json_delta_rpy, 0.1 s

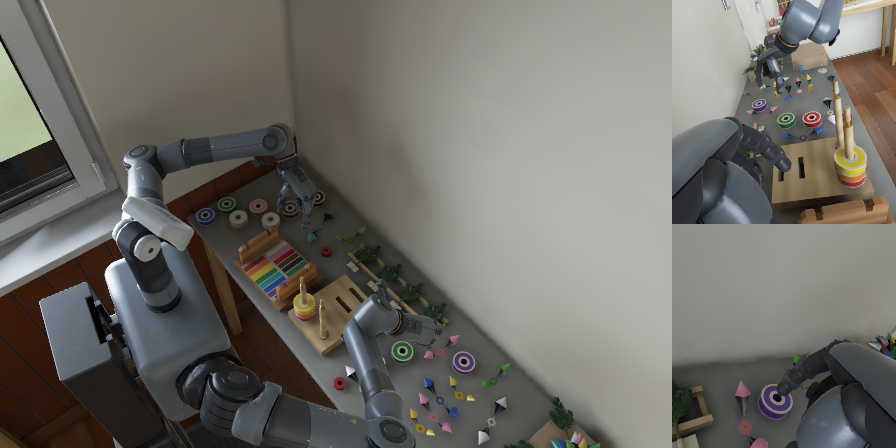R 589 -147 139, 20 14 -97, 77 -63 7, 48, tips 17 2 124, 27 90 125, 6 44 75, -13 40 67. L 445 278 252, -32 -16 -93, -46 89 1, 48, tips 17 -2 124, 28 -90 125, 6 -44 75, -13 -40 67. Camera 67 -662 1479, 30 55 -78, 88 -48 -1

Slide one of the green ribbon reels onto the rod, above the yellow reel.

{"right": {"position": {"x": -7.9, "y": 5.9, "z": -5.3}, "rotation": {"roll": 2.1, "pitch": -0.8, "yaw": -2.6}}, "left": {"position": {"x": -0.1, "y": 0.1, "z": 0.0}}}
